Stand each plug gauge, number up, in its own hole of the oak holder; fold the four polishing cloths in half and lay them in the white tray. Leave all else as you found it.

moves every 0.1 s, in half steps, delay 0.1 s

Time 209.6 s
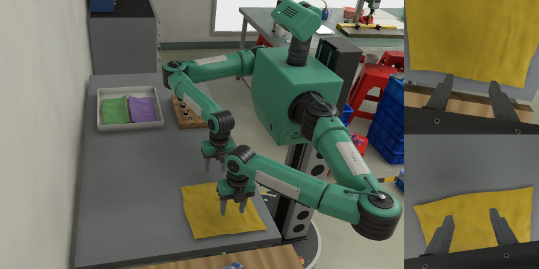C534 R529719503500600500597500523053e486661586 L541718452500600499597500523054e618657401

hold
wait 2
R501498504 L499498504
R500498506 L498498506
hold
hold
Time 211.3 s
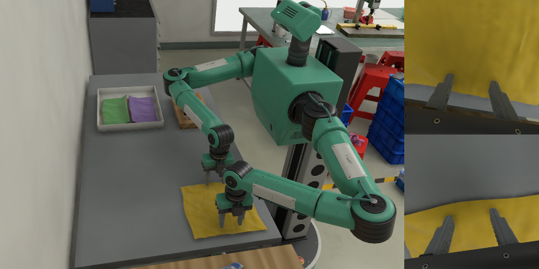C534 R530734502500600500597500523053e487669585 L541734452500600500597500523054e616659401

R501514503 L501514503
R501508503 L501506503500500500500
L501504503
R501502503
R501502503 L499502502
R501502503
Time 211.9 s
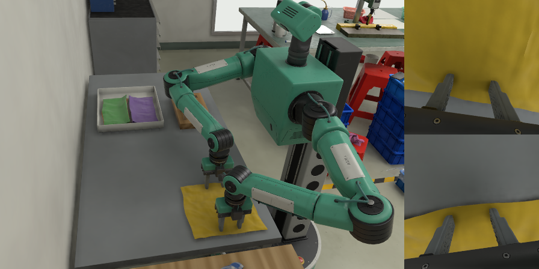C534 R530737502500600500597500523053e488671584 L541738452500600500597500523054e615660401

hold
hold
R501502503500500500490 L501502503500500500490
hold
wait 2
R499502502500500500490 L501502503500500500490
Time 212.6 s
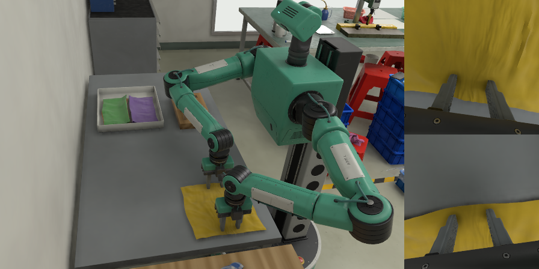C534 R530737502500600500597500523043e488671585 L541738452500600500597500523044e615660401

hold
hold
hold
R499502502499502502490 L502502501502500501490
hold
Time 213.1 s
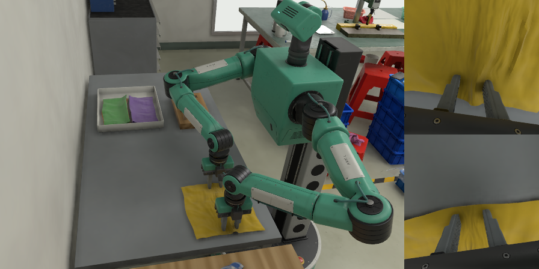C534 R530737502501600500597499523025e488672585 L541738453500600500597500523026e615661401

L502502501500500500497
hold
R499502502500500500490 L501504503500500500492
hold
L501502503500500500497
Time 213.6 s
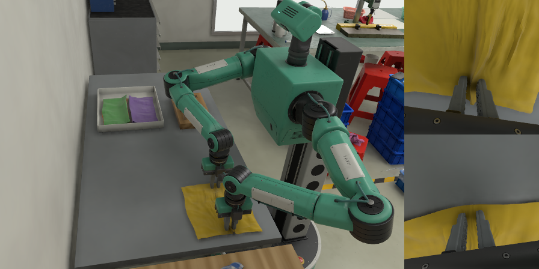C534 R530737502501600500597499523014e488671585 L541738452500600500597500523015e615660401

hold
R499502502499500502493 L502502501500500500494
R499502502499500502493 L502502501500500500494
R499502502500500500495 L500502500500500500495
hold
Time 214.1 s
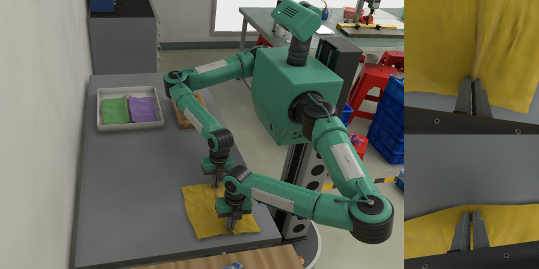C534 R530737502500600500597500523000e488671585 L541738452500600500597500523003e615660401

hold
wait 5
R499502502500500500514 L499502502500500500512
hold
hold
hold
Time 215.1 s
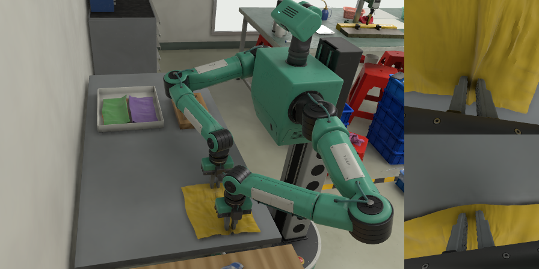C534 R530737502501600500597499523014e488671585 L541738452500600500597500523014e615661401

R501502503499500502514 L502502501500500500514
hold
R501502503500500500500
hold
R501502503500500500515 L501502503500500500515
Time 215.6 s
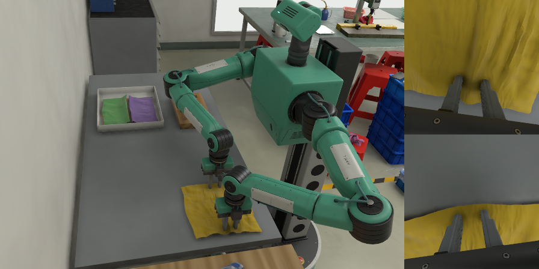C534 R530737502500600500597500523027e488671585 L541738452500600500597500523027e615660401

hold
hold
hold
R503504503500500500512 L501502503500500500512
hold
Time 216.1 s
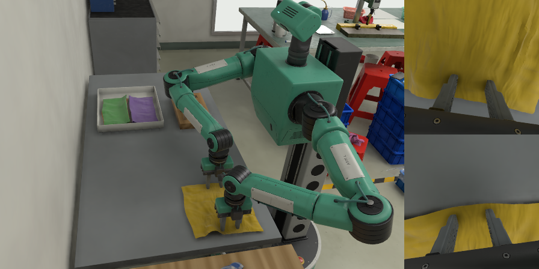C534 R530737502500600500597500523052e487671585 L541738452500600500597500523052e615661401

hold
hold
R503502503500500500513 L502502501500500500513
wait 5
R503490503 L502490501
R505478504 L502478501500502500500
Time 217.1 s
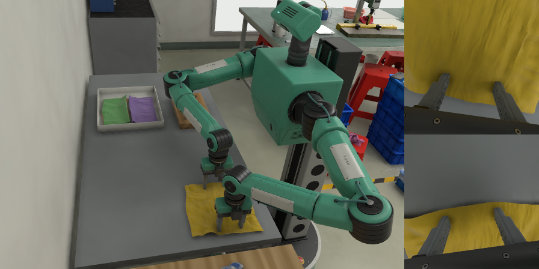C534 R530737502500600500597500522066e487671585 L541738452500600500597500523066e615661401

R506476502500504500500 L497476501500506500500
R508484502500508500500 L493484502500508500500
R510492503499510502500 L489490501500510500500
R510494503499510502500 L488494498499512502500
R510494501500512500500 L490494499499512502500
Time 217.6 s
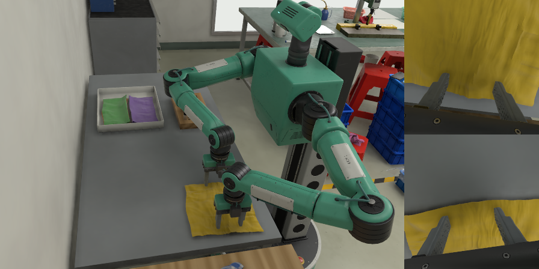C534 R531733502500600500598500518066e487670584 L540734452500600500598500518066e615660401

R510496501500512500500 L492494500500512500500
R508498502 L494496500
hold
hold
hold
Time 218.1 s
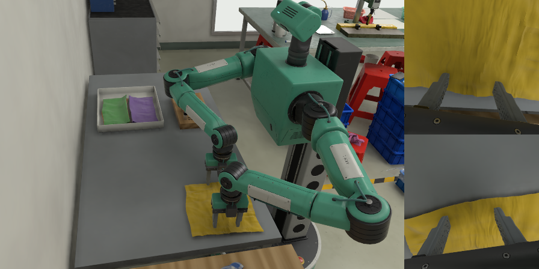C534 R533733502500600500599500511066e488670583 L538733451500600500599500510066e613660401

hold
R500506500500502500500 L505506504
R499514497 L507514504
R501516498 L505518504497500501500
R502514501 L501514503
R501512503 L501510503e492496500
R501510503 L501508503
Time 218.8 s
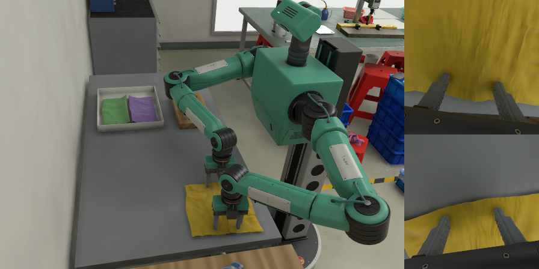C534 R533736502500600500599500510066e488671583 L538737452500600499599500510066e613661401

R501506503 L501506503
R501504503 L501504503500500500497
L501506503502500501490
hold
L499504502500500500509
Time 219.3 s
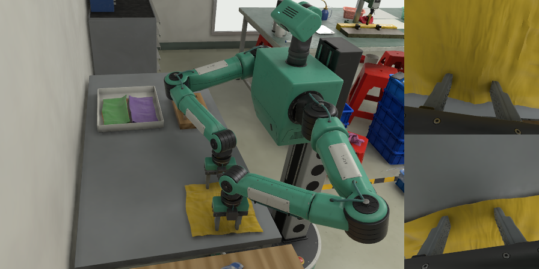C534 R533737502500600500599500510066e488672583 L539738452500600500599500510057e613660401

R502504501499500502500
hold
hold
hold
R501504503499500502494 L502504501501500503494
hold
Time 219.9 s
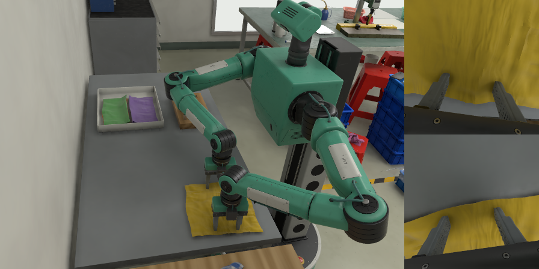C534 R533737502500600500599500510066e488672583 L538738452500600499599500510066e612660401

L500504500500500500500
hold
L499504502
hold
hold
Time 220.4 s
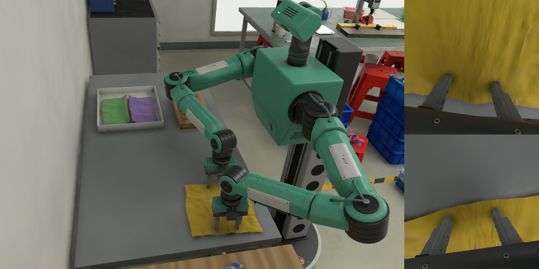C534 R533737502500600500599500510060e488672583 L539738452500600500599500510060e612660401

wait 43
R499504502499500502493 L499504502499500502494
hold
hold
R497504501499502502497 L499504502502500501497
hold
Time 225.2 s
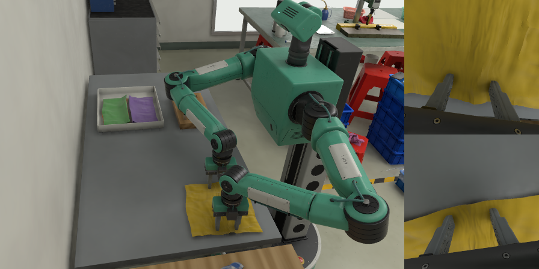C534 R533737502500600500599500510054e488672583 L539738452500600499599500510054e612660401

hold
R497504501499500502495 L500504500499500502495
hold
L499504502500500500497
hold
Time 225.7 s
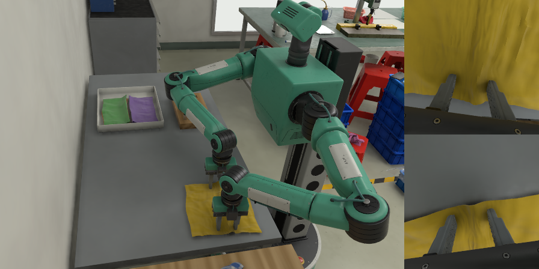C534 R533737502501600500599499510047e488672583 L539738452500600500599500510047e613660401

R497504501499500502492 L499504502499500502495
hold
L500504500500500500497
hold
hold
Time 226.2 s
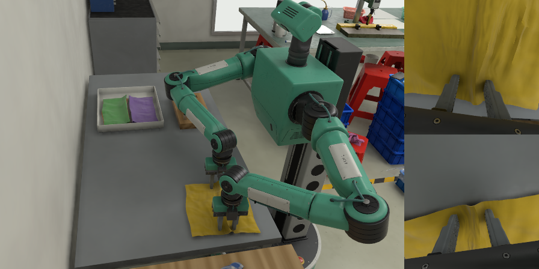C534 R533737502500600500599500510039e488672583 L539738452500600499599500510038e612660401

R497504501499500502493 L500504500499500502495
hold
hold
hold
L499504502500500500497
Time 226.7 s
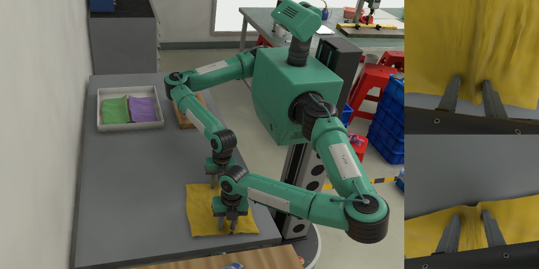C534 R533737502500600500599500510033e488672583 L538738452500600499599500510033e612660401

L499504502500500500509
hold
hold
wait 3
R499504502500500500500 L502504501503500499500
R499504502501500498500
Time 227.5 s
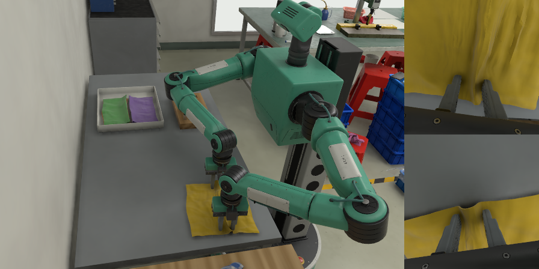C534 R533737502500600500599500510033e488672583 L538738452500600499599500510032e612660401

R499504502501500496500 L501504503501500496500
L503504503
R501504503501500498500 L503504503501500496500
R501504503501500498494 L503506503501500498494
hold
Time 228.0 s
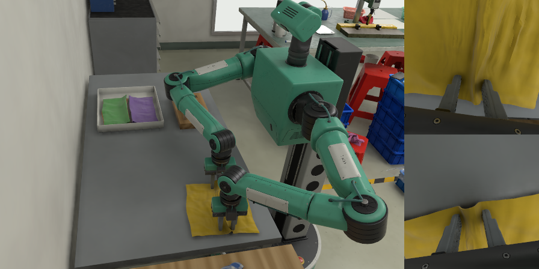C534 R533737502502600501599497510032e488673583 L538738452502600500599498510032e612660401

hold
hold
R503504503500500500494 L504504501501500496494
hold
R503504503501500498497
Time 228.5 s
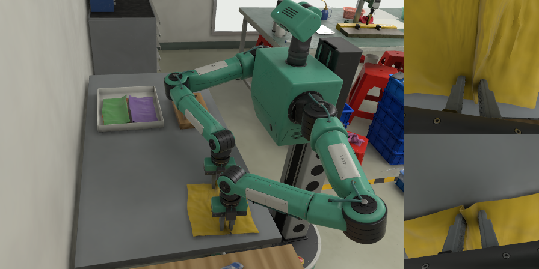C534 R533737502502600501599498510021e488673583 L538738452502600500599498510020e611660401

L506506502
hold
L506506502501500498500
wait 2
R504504501500500500495 L506506502501500498493
hold
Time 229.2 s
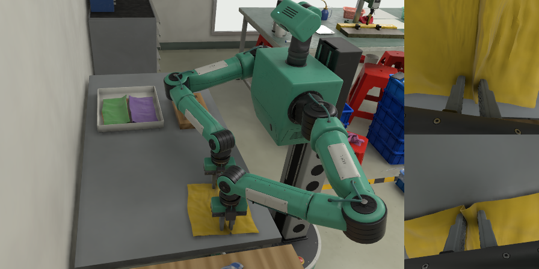C534 R533737502503600501599497510018e488673583 L538738452502600500599498510020e611660401

hold
hold
R503504503499500497494 L506504502501500496494
hold
R503504503
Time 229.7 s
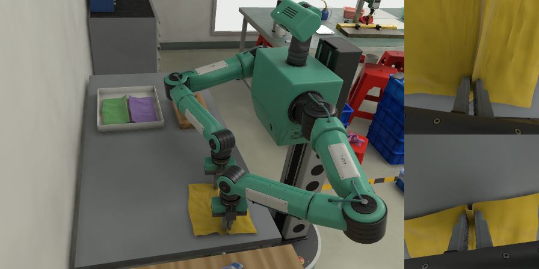C534 R533737502502600500599498510011e488673583 L538738452503600500599497510007e612660401

hold
R503504503501500498495 L504506501500500500495
hold
hold
hold
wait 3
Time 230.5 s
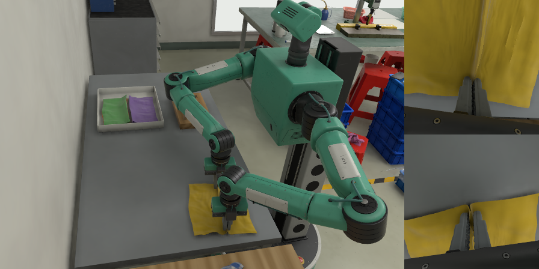C534 R533737502503600501599497510007e488673584 L538738452502600500599498510003e612660401

hold
R501496503 L502496501
R501486503 L502488501
R501472503 L502472501
R503460503 L503458503
R503450503500500500490 L503448503
R501444503 L501444503
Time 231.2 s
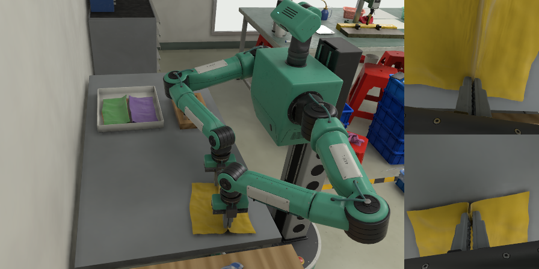C534 R533732502504600501599496510003e488670584 L539733452503600501599497510002e613659401

R501440503 L501442503
R501442503 L503440503
R501442503 L504440501
R501442503 L502442501
R493442502 L495442503
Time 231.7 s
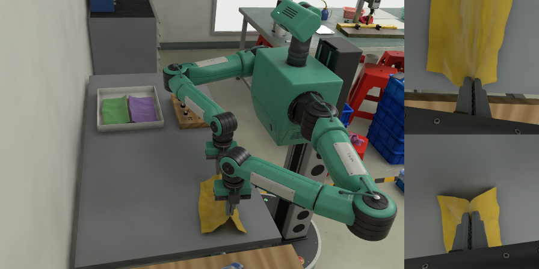C534 R533717502504600501599496510003e487662583 L539718452503600501599497510002e615657401

R487444502 L489444503
R480446502499498502500 L482446503498498499500
R479446502 L480446502
R474446502500498500500 L480446502501498498500e472484502
R472450502500498500500 L477448501500498500500e473484500
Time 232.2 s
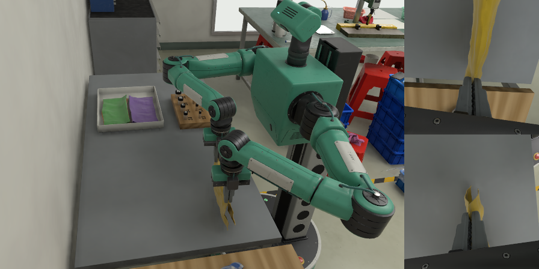C534 R529703502503600500599497511003e486654584 L535703452503600500599497511002e611655401

R462462501 L466462500500498500500e464488501
R452474500500496500500 L458476499500498500500e457488503
R448482498 L454482500500496500500e453494504
R452484500500498500500 L456484501e459492504
R462486501 L466488500e467492504
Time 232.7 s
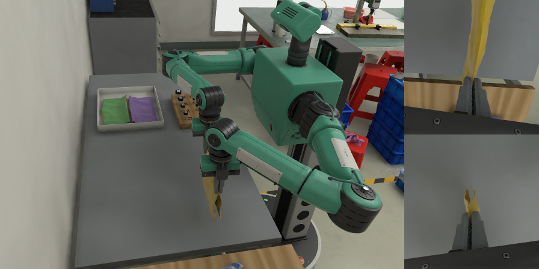C534 R518694501504600501599496514003e485650588 L526695451503600501599497514002e601651401

R472490502500498500500 L475488500499498502500e474498504
R481490500 L483490501
R487494502499498502500 L487494502
R493496502 L493496502
hold
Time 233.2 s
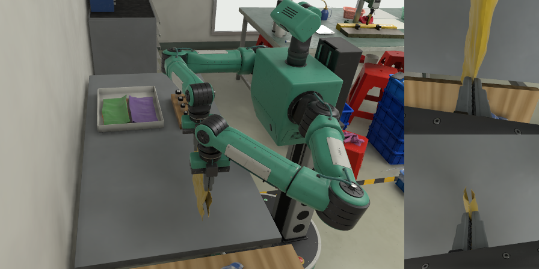C534 R510692501503600501599497515003e485648589 L519692451503600501599497515002e595650402

hold
hold
hold
hold
hold
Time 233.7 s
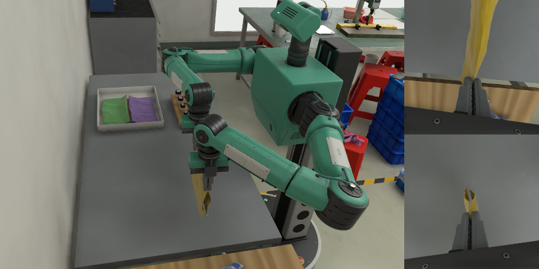C534 R510692501503600501599497515003e485648589 L518692451503600501599497515002e595650402

hold
hold
hold
hold
hold
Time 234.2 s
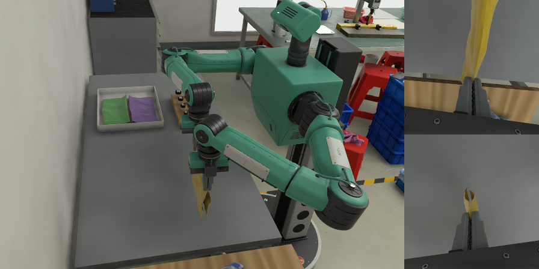C534 R510692501503600501599497515003e485648589 L518692451503600501599497515002e595650402

hold
hold
hold
hold
hold
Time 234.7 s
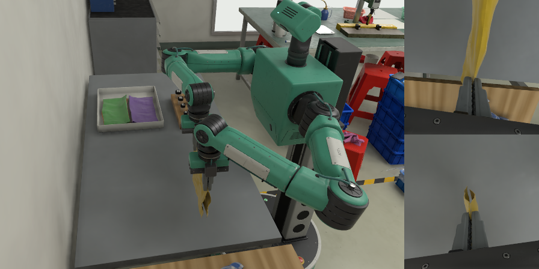C534 R510692501503600501599497515003e485648589 L518692451503600501599497515002e595650402

hold
B500497500
B500490500
B499479500
R500498508 L500496508498500499500 B498467499
B498456499
B498448499
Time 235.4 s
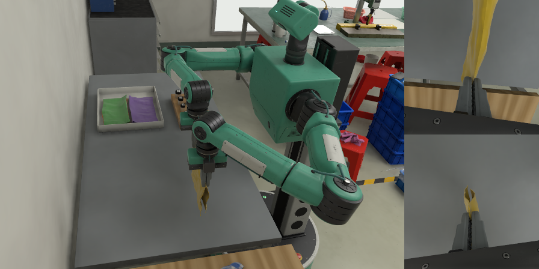C534 R508692508503600501599497515003e483648598 L517693458503600501599497515002e593650410

B498440500
L502498501 B497436499
B497433499
B497432499
B497432499
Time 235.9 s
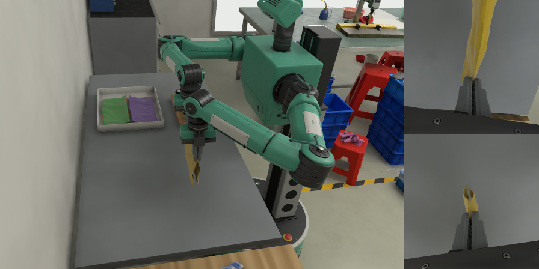C534 R502692539503600501599497515003e477648628 L510692490503600501599497515002e586650441

B497435499
B498441499
B498448499
B498456499
B498465499
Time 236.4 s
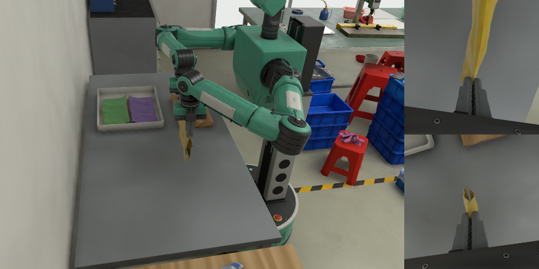C534 R495692572503600500599497514003e470648660 L502692522503600500599497515002e579650472

B499477500
B500489500
hold
hold
hold
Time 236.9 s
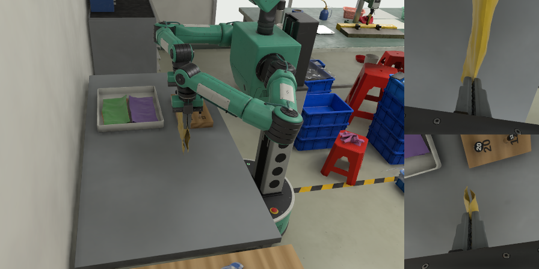C534 R492692582503600500599497514003e468648671 L500692533503600500599497514002e576650483

hold
hold
hold
hold
hold
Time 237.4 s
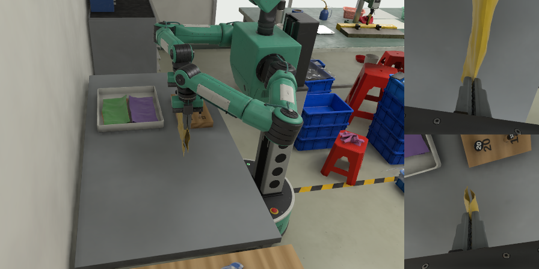C534 R492692582503600500599497514003e468648671 L500692533503600500599497514002e576650483

hold
hold
hold
R493498508 L493498508
R482498518 L482498518
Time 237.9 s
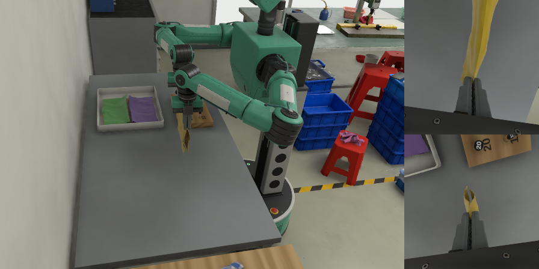C534 R492692582503600501599497514003e468648671 L500692532503600501599497514002e576650483

R467498527500498500500 L468496528
R456498535 L460496534500498500500
R448496541500498500500 L452496542
R442496545500498500500 L446496546500498500500
R437496548500498500500 L441496549
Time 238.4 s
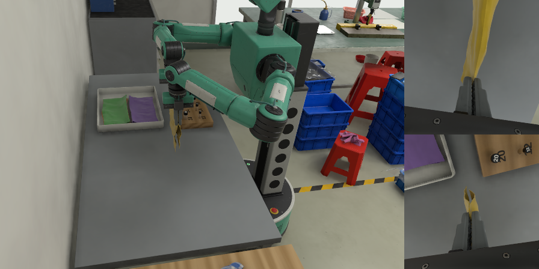C534 R482692590503600501599497516003e465649679 L490692540503600501599497515002e565649486

R437498550500498500500 L443496550499496502500
R446496555 L450498554
R457496560500498500500 L458498561500498500500
R465498567500496500500 L469498568e434490536
R471500573501496498500 L475498574501498498500
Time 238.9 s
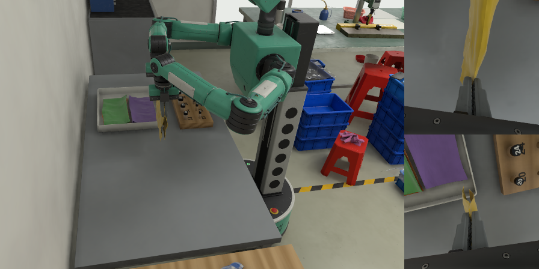C534 R467691603503600500598497517003e463650694 L476692554504600501598496518002e546648493

R475498576 L479498575
R475498574502498499500 L479498575501498498500
R475500574503498497500 L480498573501498498500
R475500574 L479498575501498498500
R475498576501498498500 L479498575501498498500
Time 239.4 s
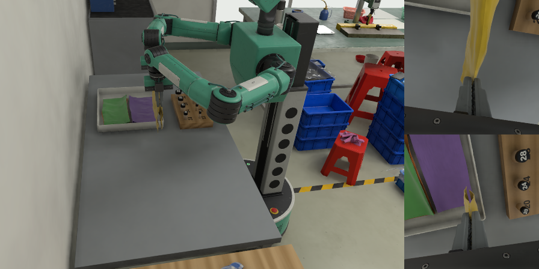C534 R460692622505600502598495519003e463651712 L470692573505600501598495519002e531646503

R477498575501498498500 L479498575501498498500
R475498574501498498500 L480500573501498498500
R475500574501498498500 L478500573501498498500
R475500574501498498500 L478500573501498498500
R478500573501498496500 L480500573501498498500
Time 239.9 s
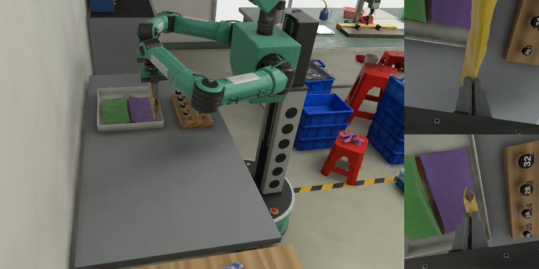C534 R453692642507600502598493521003e466653729 L464692593507600502597493521002e517646517

R484504573 L488504574501498498500
R495510572 L497510572
R503514566501500498500 L505516566501500498500
R506516556501500496500 L508518557
R508524534 L508524534
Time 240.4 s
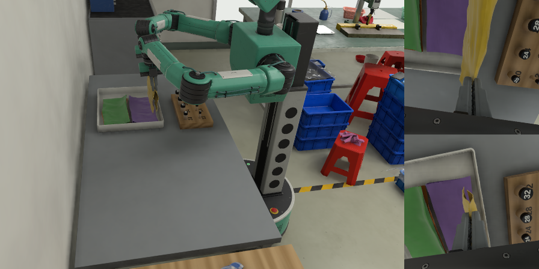C534 R450695660509600502597491522003e472655745 L462695612509600502597491522002e507646531

R510530514 L509530513
R510528501 L509528499
R509520497 L509520497
R505510497 L507510498
hold
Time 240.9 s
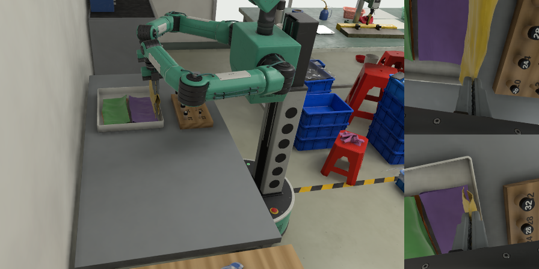C534 R451701663510599502597490521003e474658750 L463702615509600502597491522002e505649533

R502498501
hold
hold
hold
R503496497 L503498497
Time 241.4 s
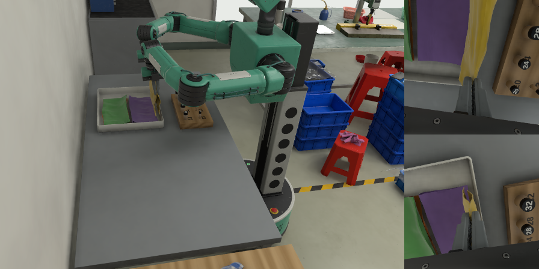C534 R451701664510599502597490521003e474659750 L463702615509600502597491522002e505650533

R504496495
L503498497
hold
hold
L502498499
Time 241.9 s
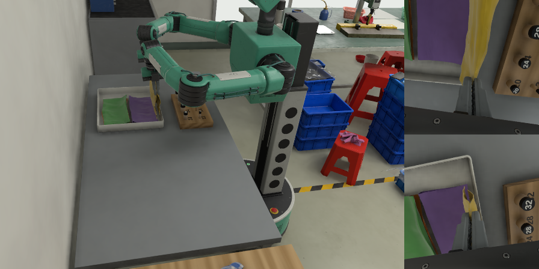C534 R452701663510599502597490521003e474658750 L463702614509600502597491522002e505650533

hold
hold
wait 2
R501504498500498500500 L502504499501498498500
R501510498 L501508498501498496500
R498516499501498498500 L499516498
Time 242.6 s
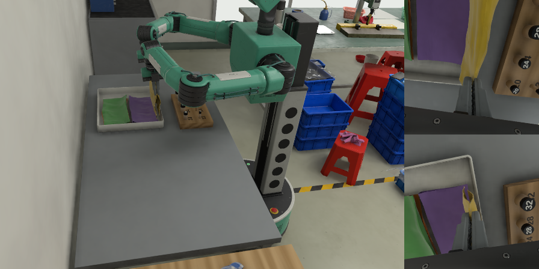C534 R451702663510599502597490522003e474659750 L463703614510599502597490522002e505650533

R496520499 L497520497501500496500
R490524497501500496500 L490524497501500496500
R485524495502500494500 L485524495502500494500
R481522494502500492500 L479522494502500494500
R479520494502500492500 L477520493502500492500
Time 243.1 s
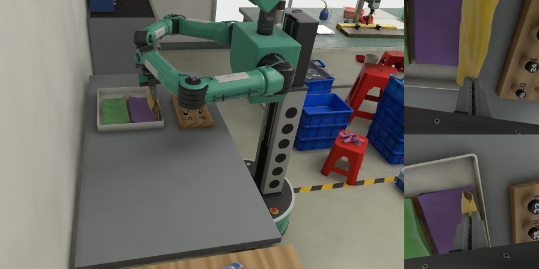C534 R448708662514599503596486522003e473661748 L460709614514599503596485522002e505654534

R477520493502500494500 L479520494502500492500
R477520493502500494500 L479520494502500494500
R476520495502500494500 L477520493502500494500
R477518493502500492500 L477520493502500494500
R479520494502500492500 L478520495502500492500
